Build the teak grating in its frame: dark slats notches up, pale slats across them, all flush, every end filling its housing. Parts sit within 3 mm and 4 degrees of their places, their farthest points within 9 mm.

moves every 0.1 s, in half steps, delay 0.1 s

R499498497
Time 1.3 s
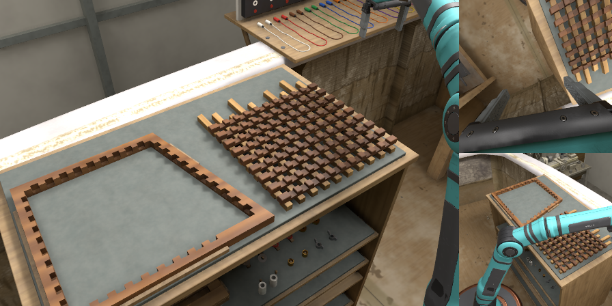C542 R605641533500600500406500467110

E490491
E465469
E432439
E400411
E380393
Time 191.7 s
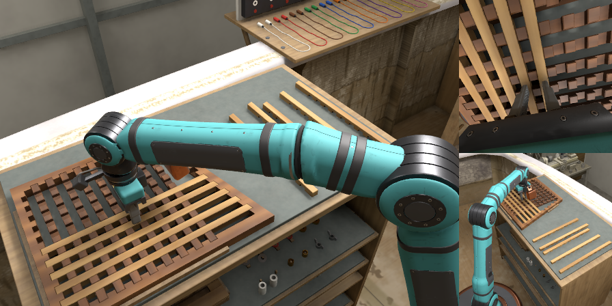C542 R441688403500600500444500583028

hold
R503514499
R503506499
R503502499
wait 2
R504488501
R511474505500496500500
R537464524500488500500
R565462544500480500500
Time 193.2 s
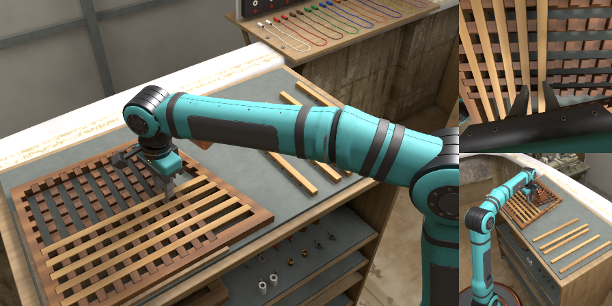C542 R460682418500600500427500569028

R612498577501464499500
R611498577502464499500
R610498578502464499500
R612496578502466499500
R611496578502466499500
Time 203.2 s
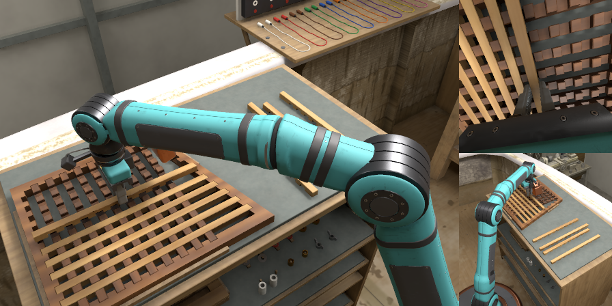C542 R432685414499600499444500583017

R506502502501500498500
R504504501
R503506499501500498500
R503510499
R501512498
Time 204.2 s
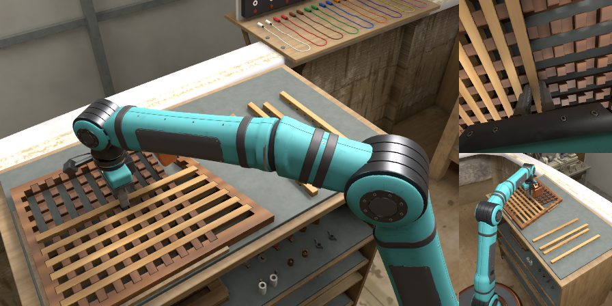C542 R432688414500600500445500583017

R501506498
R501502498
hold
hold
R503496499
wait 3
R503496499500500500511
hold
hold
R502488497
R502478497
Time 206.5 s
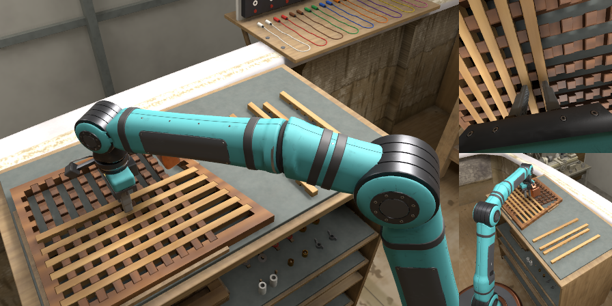C542 R435687410500600500445500583028

R501518498
R501518498
R501520498
hold
R501512498
R501504498
R501502498
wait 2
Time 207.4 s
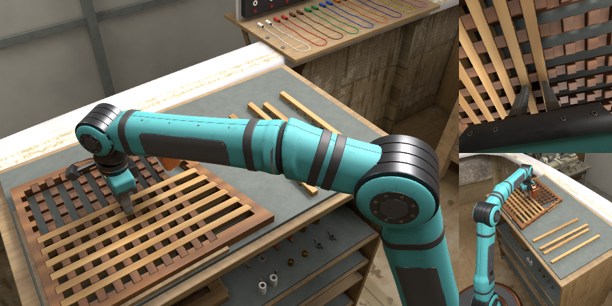C542 R435688410500600500445500583028

R504486501500498500500
R513472506500496500500
R540464522500484500500
R570462540500472500500
R595472556500460500500
R606482563500456500500
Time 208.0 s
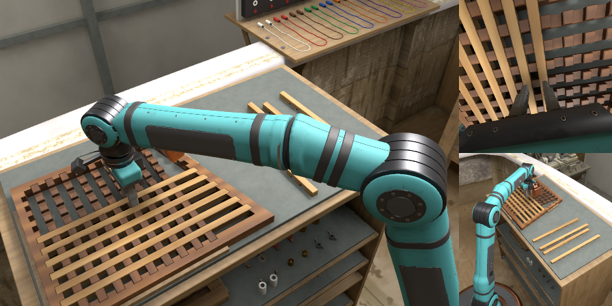C542 R440684413500600500438500579028

R610490566501452501500
R611494568501452501500
R612496567500452500500
R612496569500454500500
R612496569502454499500
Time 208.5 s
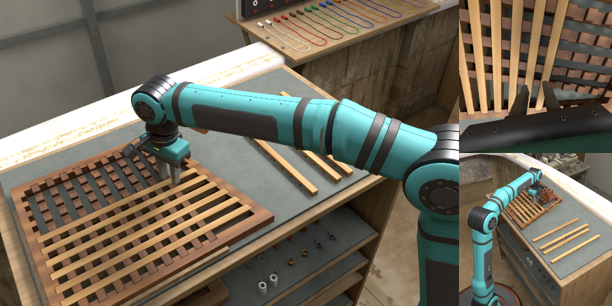C542 R463682428500600500415500553028

R611496568502452499500
R613496566502452499500
R612498568502452499500
R613498568502452499500
R612498569502452500500
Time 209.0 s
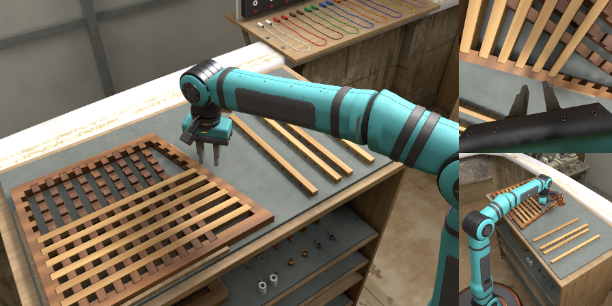C542 R486682442500600500402500520028

R612496568500452500500
R612496568500454500500
R613496567500454500500
R613496567502452500500
R613500568502452500500
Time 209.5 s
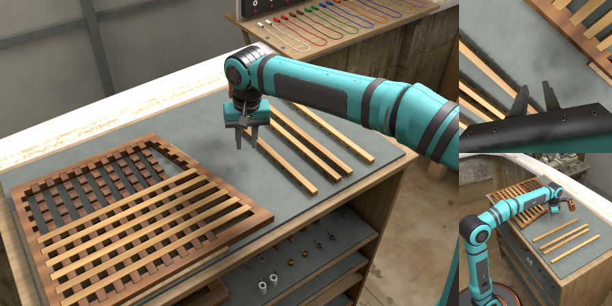C542 R509682457500600499401499485028

R610502568502452498500
R606506564501456498500
R596512558501460498500
R575518543500468500500
R550522529500478500500
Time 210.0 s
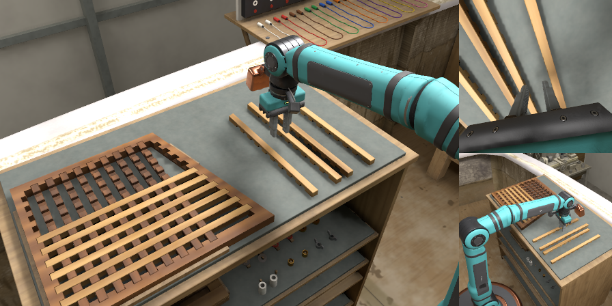C542 R532683471500600500412500453028

R527516514
hold
hold
hold
hold
hold
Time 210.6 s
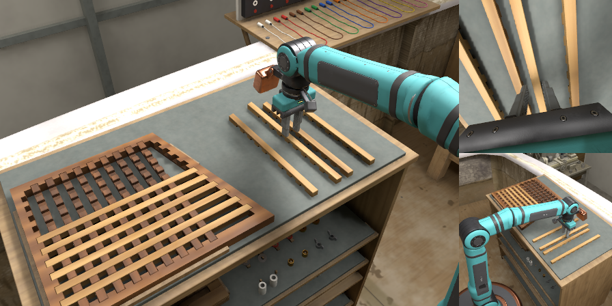C542 R538687475500600499417500445028

R499498497
hold
R499498497
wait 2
R501508498
R501518498
R501526498
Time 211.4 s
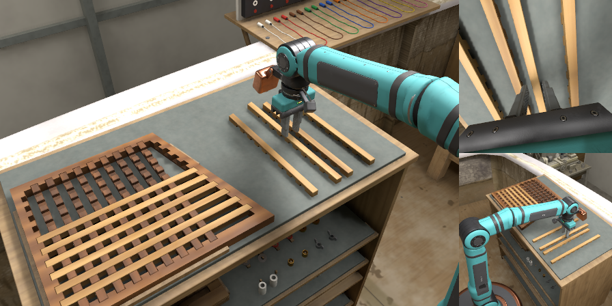C542 R538687475500600500417500445028

R501526498
R501516498502498501500
hold
hold
R501498498500500500500
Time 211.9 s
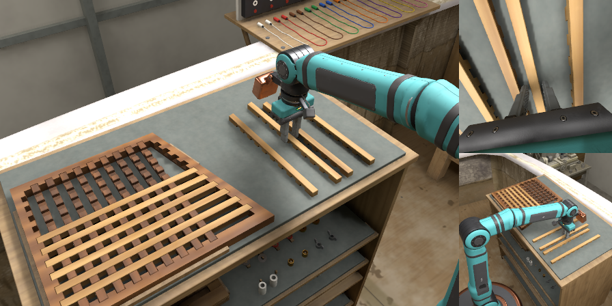C542 R538692475500600500417500444028

hold
hold
R501498498500500500472
hold
hold
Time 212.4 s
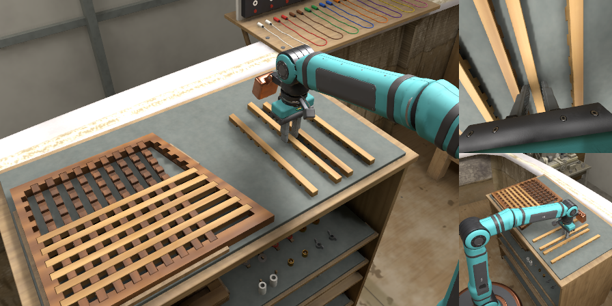C542 R538692475500600500417500444018

hold
R501490498
R501474498
R490454493500504500500
R472434484500512500500
R445428471500524500500
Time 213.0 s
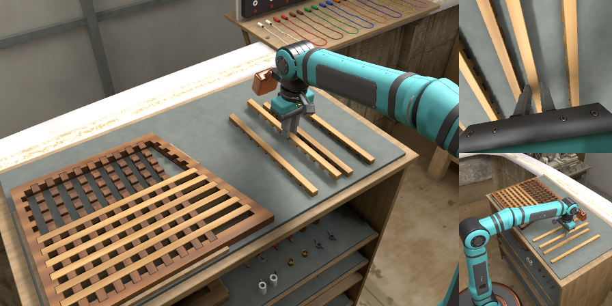C542 R537687475500600500416500445017

R420436458500534500500
R400454448500540500500
R392474444500544500500
R389486445500544500500
R388494445499544502500
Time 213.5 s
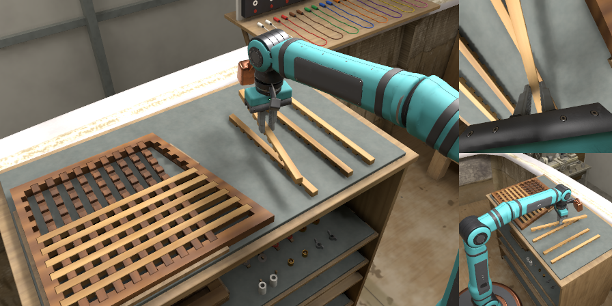C542 R518677466500600500405500469017

R389496443499544502500
R390496443500546502500
R391498443500546500500
R390498443500546500500
R390498443500544500500
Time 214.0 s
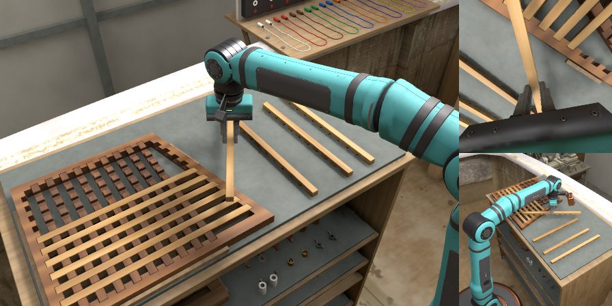C542 R494677454500600500400500503017

R390496442500544502500
R390496443498544502500
R389496444498544502500
R390498444499546502500
R390498444498546501500
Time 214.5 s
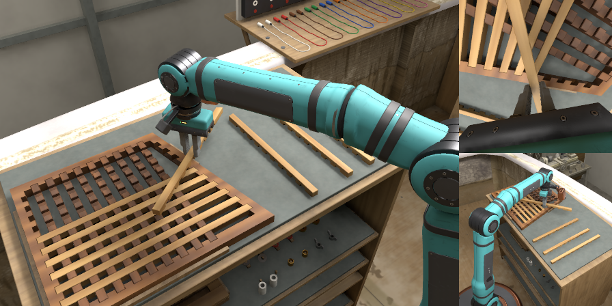C542 R470677442500600500406500535017

R392496443498546501500
R391496443498544501500
R389498442499544503500
R388500443499544503500
R393506445498544501500
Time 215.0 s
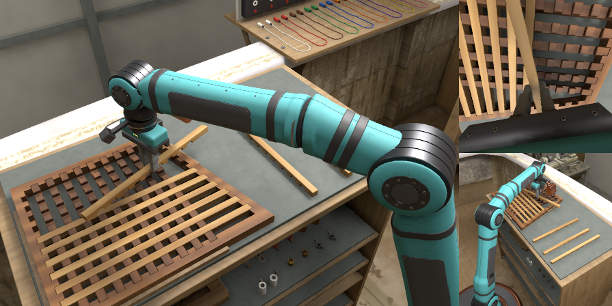C542 R446677430500600500424500564017

R398510447499542501500
R414518456499536501500
R439524467499524502500
R465526481499514502500
R485522490
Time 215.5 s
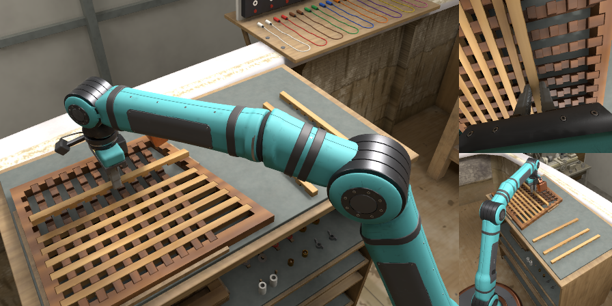C542 R427681421499600499443500582017

R497514498
hold
R503500499
hold
hold
hold
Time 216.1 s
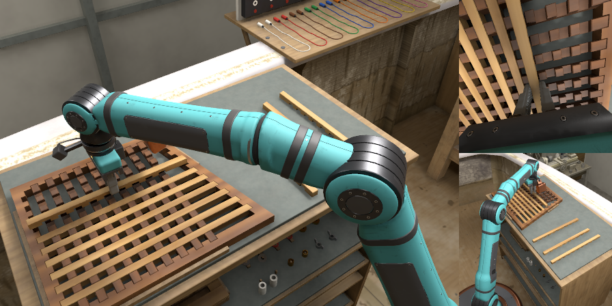C542 R426684420499600499444500583017

hold
hold
R503496499
R504496501
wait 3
R503500499
R503506499
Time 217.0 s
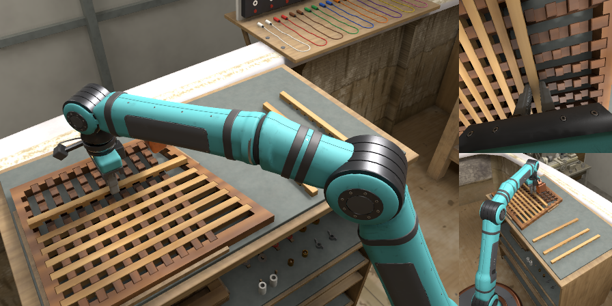C542 R426684420499600499444500583017

R503506499
R504506501
hold
R507500500
R507502500501500498500
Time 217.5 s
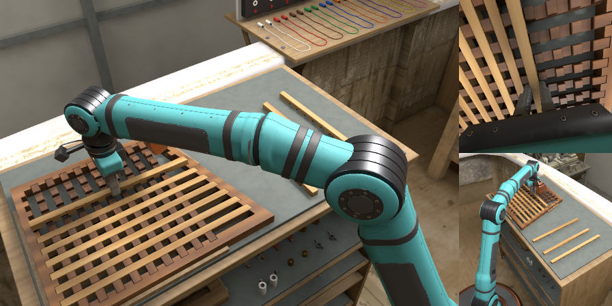C542 R426686421499600499444500583017

R504504501
R503506499
R501510498
R501512498
R501514498
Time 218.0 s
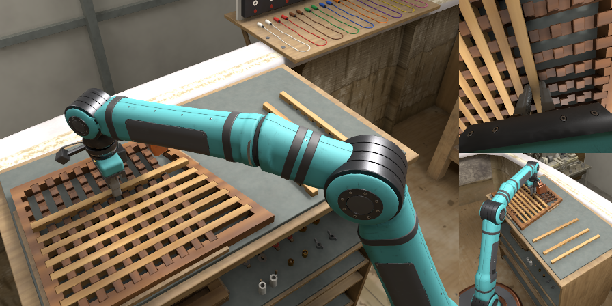C542 R427687421500600500444500583017

R501516498501500498500
R501516498
hold
hold
R501506498
R501504498
R501502498
hold
hold
R503496499500500500500
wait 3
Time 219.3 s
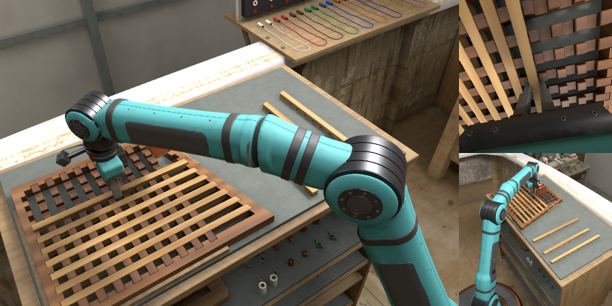C542 R427688421500600500444500583017

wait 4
R503496499500500500511
hold
hold
hold
R502494497
R502486497
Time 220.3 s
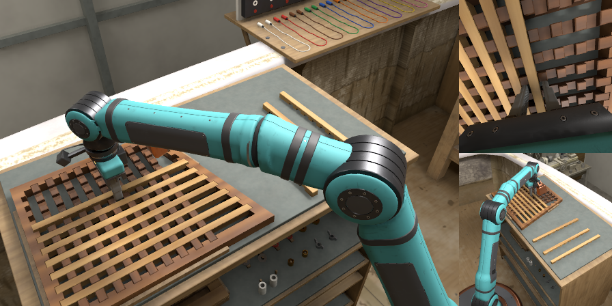C542 R427688421500600500444500583028

R503478495
R507478490
R513484484
R516492480
R516498480
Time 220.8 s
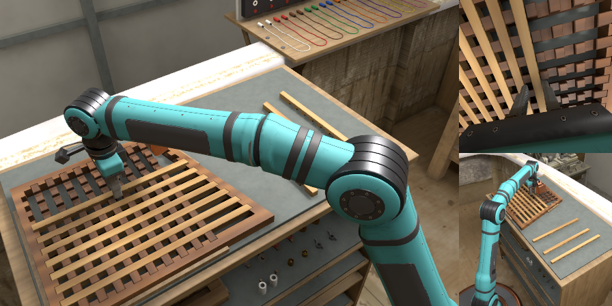C542 R427686420500600500444500583028

R511506483
R507514490
R502518497
R501518498
R501522498
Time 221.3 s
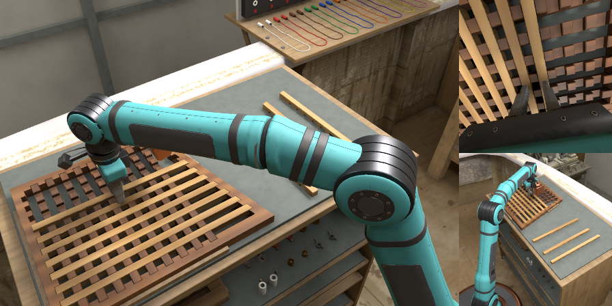C542 R429687417500600500444500583028

R501524498
hold
R503518499
R503510499
R503504499
R501502498
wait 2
R503500499
R504486501
R514472504500496500500
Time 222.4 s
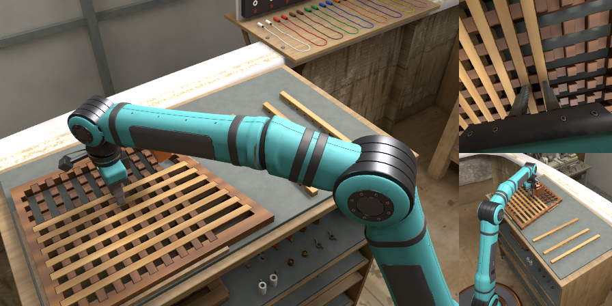C542 R429688417500600500444500583028

R542462521500486500500
R574462538502476501500
R602472553500468500500
R616482562500464500500
R621490564500460500500
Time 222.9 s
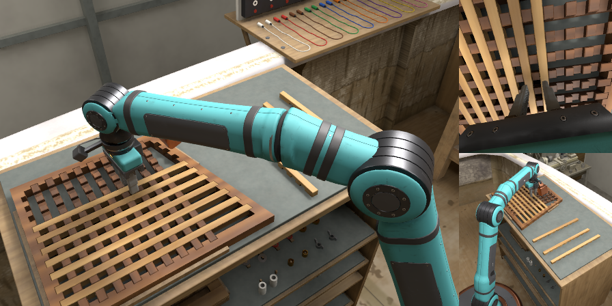C542 R439683423500600500435500576028

R623494565500460500500
R625496564500460500500
R626496565502460499500
R624496566502460499500
R623496566503460501500
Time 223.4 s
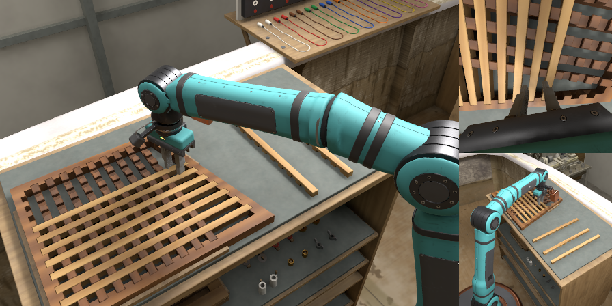C542 R465682437500600499416500554028

R624496566503460501500
R624498565502458499500
R625498563500458500500
R623498566500460500500
R623496567502460499500
